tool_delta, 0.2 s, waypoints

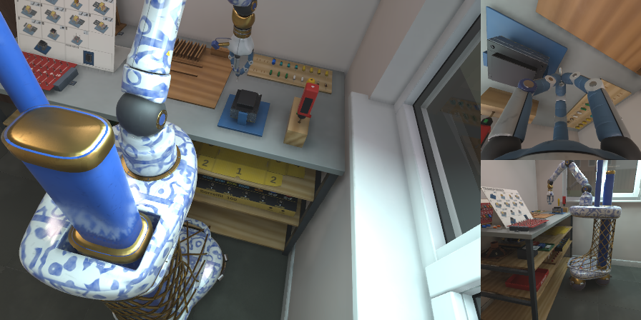R 60 633 929, 3 100 5, 27 -5 96, 2, tips 0 -8 146, 9 5 146, -7 4 146. Base. Camera 1628, 8 78 62, 99 -10 0

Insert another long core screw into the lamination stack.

R484472501505500520498t500501500i498497498m501499500 B500500500
